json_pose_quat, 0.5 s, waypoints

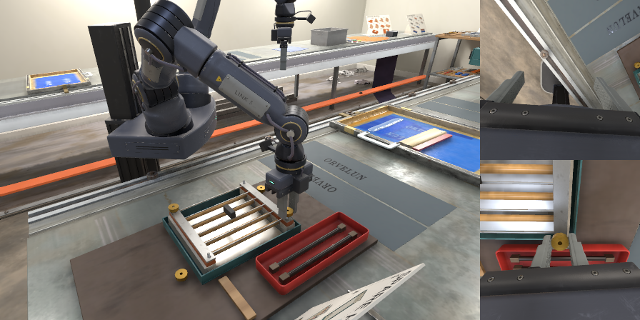R 466 -476 84, 1 0 -100, 69 73 1, 26. L 442 57 330, 0 0 -100, 0 -100 0, 110. Base. Camera 440 -1064 544, -13 87 -48, 99 13 -3
{"right": {"position": [0.466, -0.476, 0.084], "rotation": [0.003, 0.369, 0.929, 0.002], "gripper": 0.026}, "left": {"position": [0.442, 0.057, 0.330], "rotation": [0.001, -1.000, 0.000, 0.001], "gripper": 0.110}, "base": [0.000, 0.000, 0.000]}

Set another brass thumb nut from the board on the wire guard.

{"right": {"position": [0.466, -0.476, 0.075], "gripper": 0.000}, "left": {"rotation": [0.000, -1.000, 0.000, 0.000]}}
